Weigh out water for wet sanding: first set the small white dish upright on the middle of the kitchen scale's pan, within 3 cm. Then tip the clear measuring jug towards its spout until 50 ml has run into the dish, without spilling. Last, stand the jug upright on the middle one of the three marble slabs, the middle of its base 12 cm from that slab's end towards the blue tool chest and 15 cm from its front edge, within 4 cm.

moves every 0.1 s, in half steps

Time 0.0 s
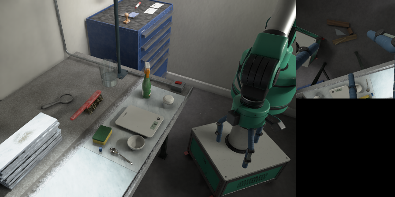C540 R588661377507599492494492400128e638517474

hold
R498502504500498500500
R495504507501494502492
R488508510501488504500
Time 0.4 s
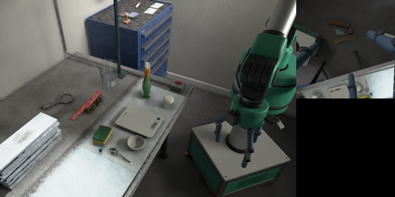C540 R587661377507599492495493400128e638517474

R481514515504480507483
R475520523505474509500
R469524528506468511492
R464526532505464512500
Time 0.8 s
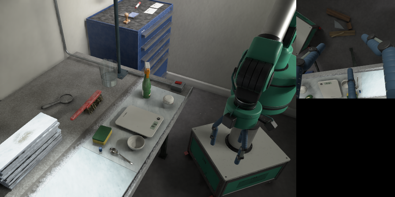C540 R582666382501600497517496402103e636518473

R463526530505464512491
R464526532507464512500
R464526532507464512492
R466528531507464512500
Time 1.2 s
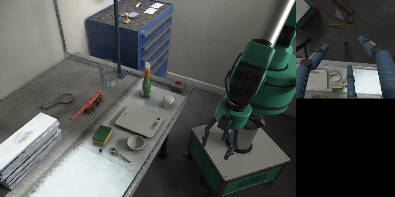C540 R574672389494600500543503410085e634520473

R463528530509464511492
R464528529509464511500
R463528530509464511492
R464526532509464511500
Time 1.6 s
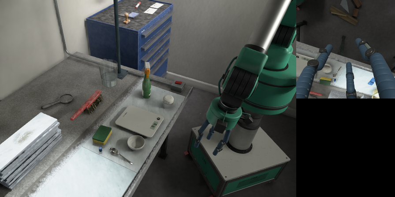C540 R566678395486599504564512424068e632522473

R464528529510464510492
R464528529510464510500
R464528529510464510492
R464528529510464510500
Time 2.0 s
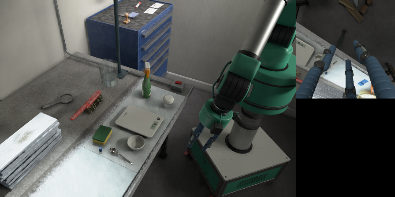C540 R559684401479598506581521445052e629524472

R464528529510464510497
R464528529512464508500
R464528529512464508500
R463530528512464508500
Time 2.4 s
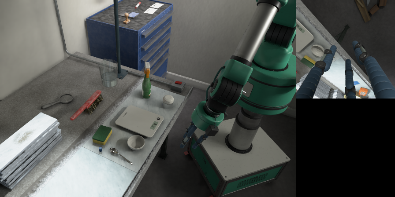C540 R551690408472596508591529470048e626526472

R464528529512464508497
R463528528515464509500
R464528529515466509500
R464530529515466509500
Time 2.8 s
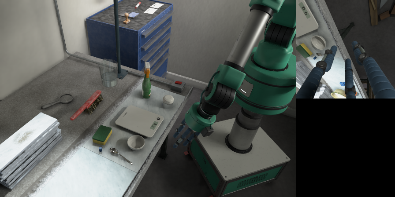C540 R545695413466594509594535494045e623530471

R462530529515466509497
R462530529515464509500
R463528528515464509500
R464530529515466509500
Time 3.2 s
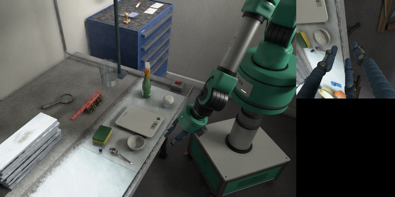C540 R537702419459591509590538522042e619534471

R462530526516466507496
R462532529516466507500
R462532529518466509500
R462532529518466509500
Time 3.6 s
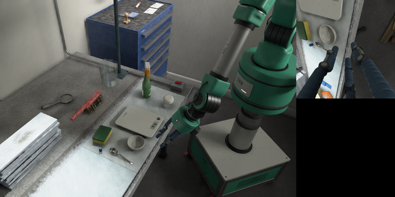C540 R528709426451587509577538551038e614539471

R460532530518466509497
R460532530518468509500
R462532529518468509500
R463528525516470507500
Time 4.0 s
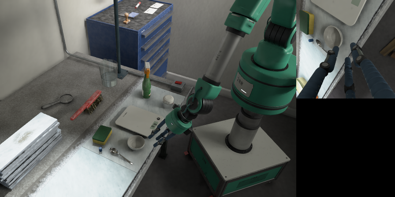C540 R520717432445583508561533572035e609545472

R471524521514474507500
R477516516509482505500
R485512510507488505500
R491506505
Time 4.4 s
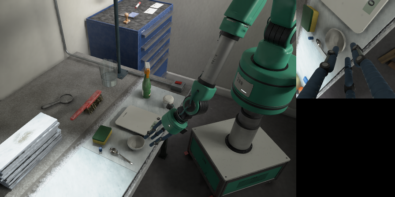C540 R515720435442581506550529581035e606550474

R498502501501496502500
hold
hold
R497500500
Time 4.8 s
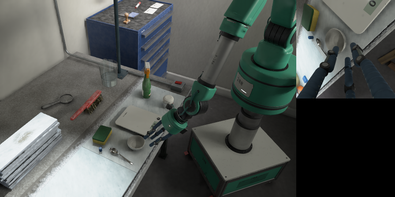C540 R515720435442581506549529582035e606550474

R493508501
R486518501
R480528501
R476532502
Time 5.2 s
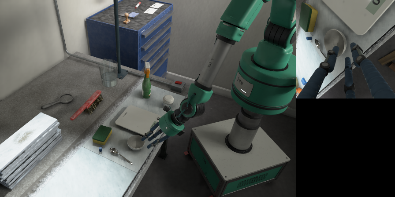C540 R512725435442581506549529582035e604553473

R478530502
R484524503
R491510502
hold
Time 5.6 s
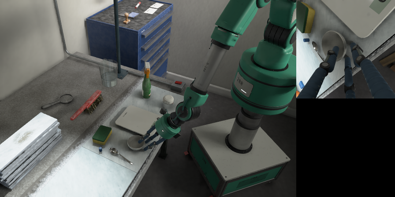C540 R509729435442581506549529582035e601558473

R500498500
R500500500500500500465
hold
hold
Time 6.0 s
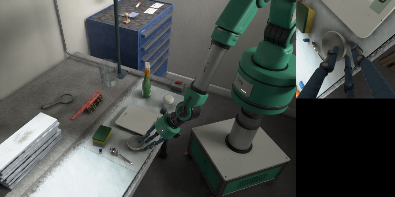C540 R509729436442581506549529582032e601558473

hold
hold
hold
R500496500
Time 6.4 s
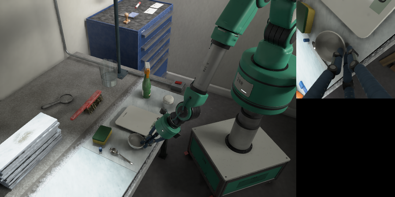C540 R509729436442581506549529582012e601558473

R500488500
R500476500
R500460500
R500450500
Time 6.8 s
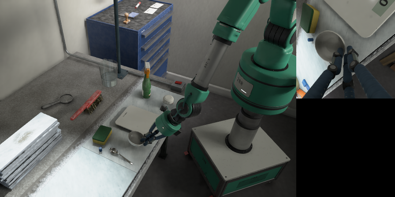C540 R509724435442581506549530582012e602554474

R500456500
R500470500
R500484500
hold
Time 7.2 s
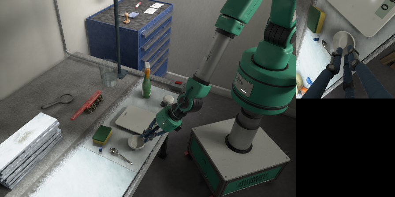C540 R509717435442581506549530582016e604549475

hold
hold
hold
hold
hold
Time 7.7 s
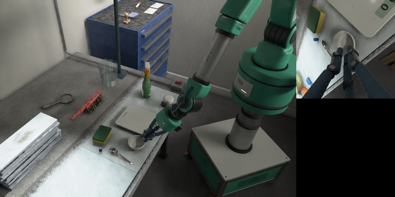C540 R509717435442581506549529582007e604549475

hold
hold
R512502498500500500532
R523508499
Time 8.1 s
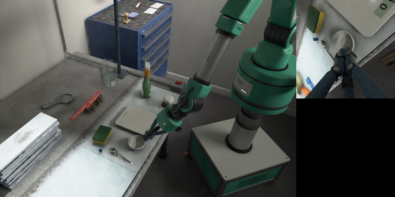C540 R510718435442581506549529582002e604549475

R526520500
R517532502
R498538501
R484538503
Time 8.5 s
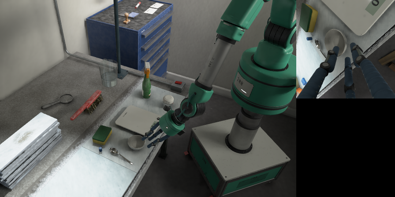C540 R512724435442581506549529582034e604553474

R478532502
R483522501
R490510500
hold
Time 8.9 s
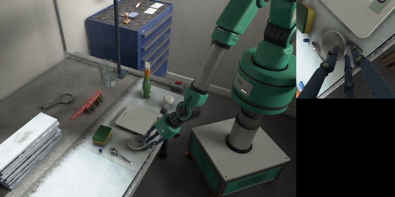C540 R509729436442581506550529582034e601558473

hold
R500500500500500500466
R500500500
hold
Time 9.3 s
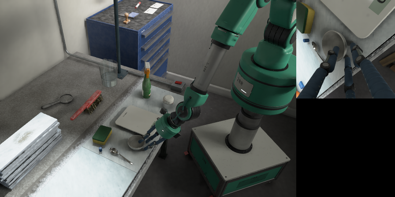C540 R509729436442581506550529582034e601558473

hold
hold
hold
hold
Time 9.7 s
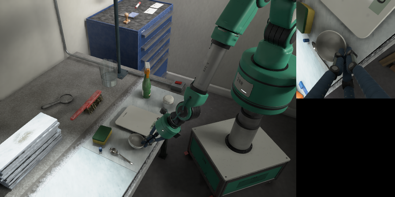C540 R509729436442581506550529582006e601558473

hold
R500496500
R500488500
R500476500
R500460500
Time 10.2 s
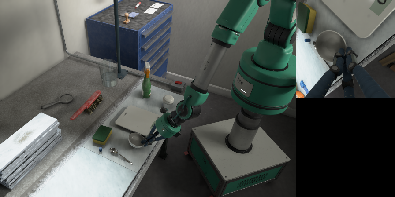C540 R509726436442581506549529582006e601556473

R500450500
R501456502
R501470502
R500484500
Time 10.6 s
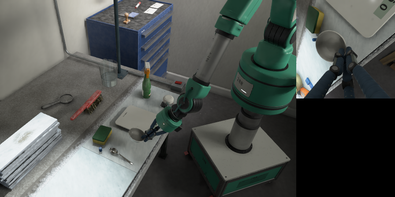C540 R509718436442581506549530582006e604549476

hold
R500500500501500502500
hold
hold
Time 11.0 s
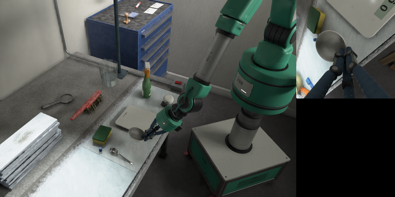C540 R509717436441581507549529582005e604549475

R499498511500502497500
R499496527499504493500
R497492549497510487500
R493490570499514483500
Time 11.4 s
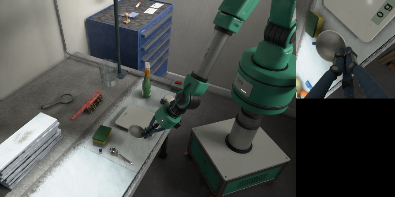C540 R509717441446584508554527580005e602546478

R491490590499516477500
R491490606498520473500
R492488613497522471500
R492492610498520473500
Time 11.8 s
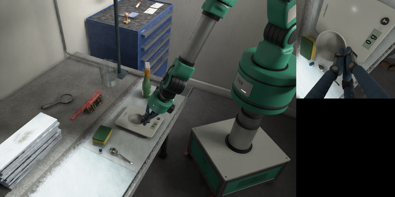C540 R508715459460591511566520573005e593538488

R493508589499516477500
R496526565500514482500
R498536535
R500532513
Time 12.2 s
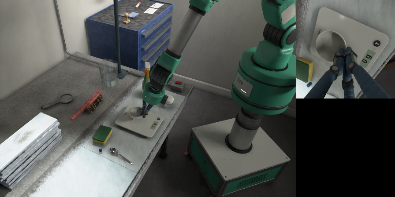C540 R507719476476596514576510565005e585539494

R500524503
R499518498500500500528
R500510500
hold
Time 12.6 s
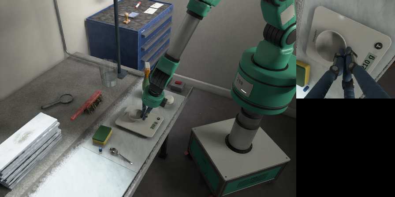C540 R507723476476596514576509565005e583542493

hold
hold
hold
hold
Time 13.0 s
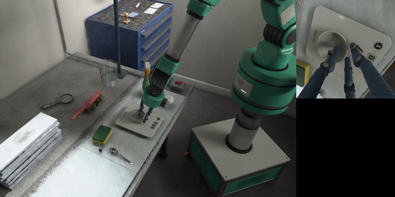C540 R507723476476596514576509565034e583542493

hold
R502488499
R506474498
R509452495501500502500
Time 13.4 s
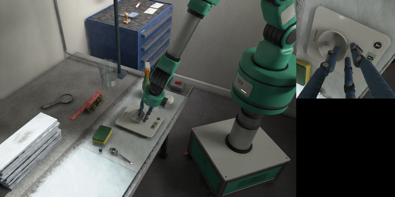C540 R507721476476596514576509565034e584540494

R507436499
R488426517505496503500
R466426541511494507503
R444440558513494510500
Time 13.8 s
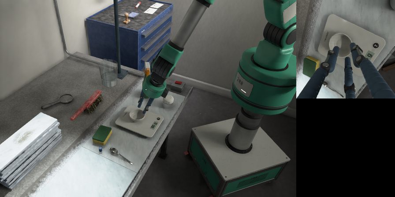C540 R505707479473595517574509567034e591531498

R432454571514494511504
R426464576517492512500
R424464578517492512506
R424466578516492513500
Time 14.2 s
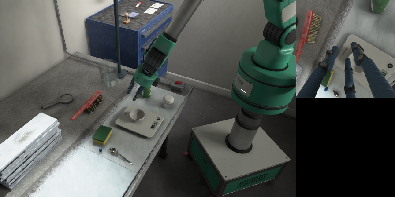C540 R491698495465590525569507572040e589530504

R424470581516492513500
R428472582514494511500
R428474582514494511500
R429478587516494510500
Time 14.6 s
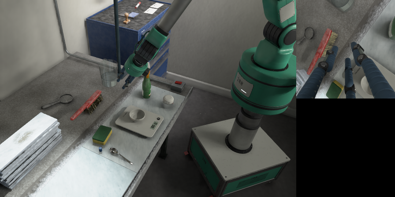C540 R476692512457585531565505576040e586531512

R430478585515494509500
R430480585515494509500
R430482588512494508500
R432486587512496508500
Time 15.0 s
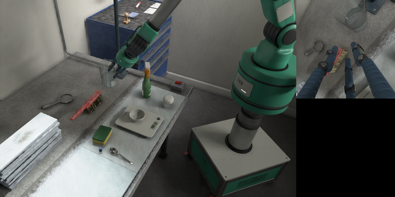C540 R461688530451579537562501579040e581535519

R435484584512496508500
R444486574512496505500
R454492561509496505500
R467494542507498505500
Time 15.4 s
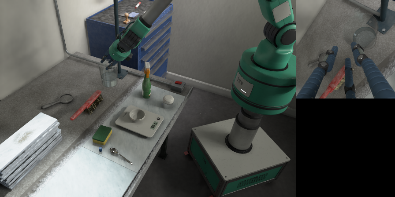C540 R450686546448575541560497580040e576538526

R480496529
R490496513
hold
hold
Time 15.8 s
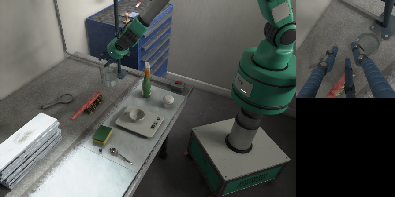C540 R447685550447573542559497580040e575539528

hold
R496508501499502496500
R491516502497504490500
R484530503493508482500
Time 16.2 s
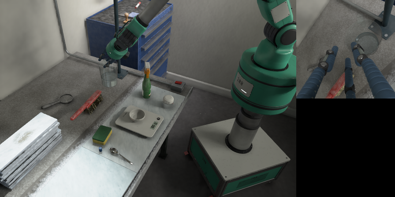C540 R446687550450575542560496580040e573541528

R481538502489510478500
R479546506489510480500
R480550514491506486500
R481546518
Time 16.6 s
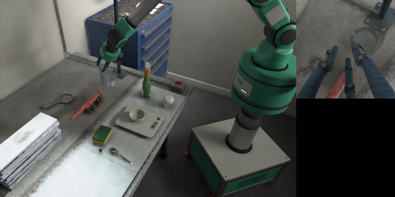C540 R442696551463584540565492576040e565549530

R480542516499500498500
R486536514
R490524513
R495512509
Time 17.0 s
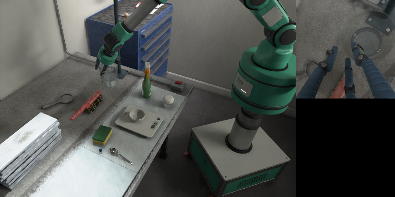C540 R439704554464585539565492576040e560555531

hold
hold
R502500499500500500460
hold
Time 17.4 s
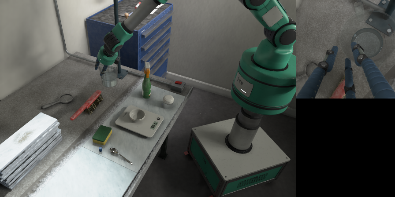C540 R439704555464585539565492576040e560556532

hold
hold
hold
hold
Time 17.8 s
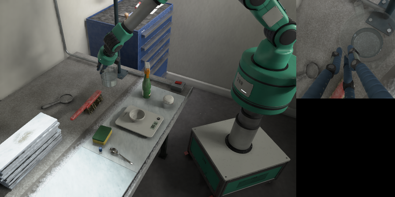C540 R439704555464585539565492576009e560556532

hold
R500498500
hold
R500490500
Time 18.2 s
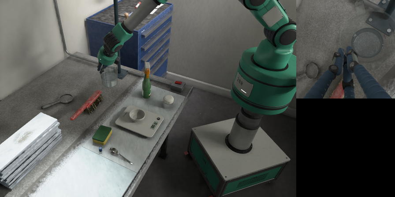C540 R439704555464585539565492576009e560556532

R500482500
R500476500
R500476500
R500482497
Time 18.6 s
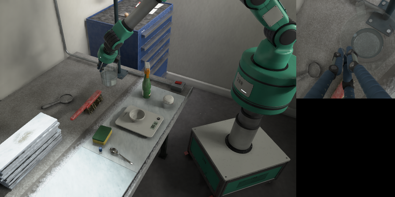C540 R439701555463585539565493576009e561554532

hold
hold
hold
R500496497503506497500
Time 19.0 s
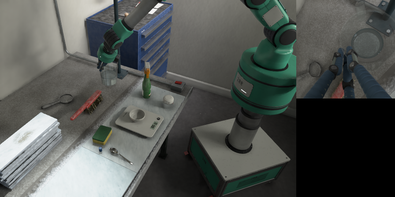C540 R439700555463585539565493576009e562553532

R499496496503512497500
R497496490503518500500
R495496488503524500500
R495496484503530500500
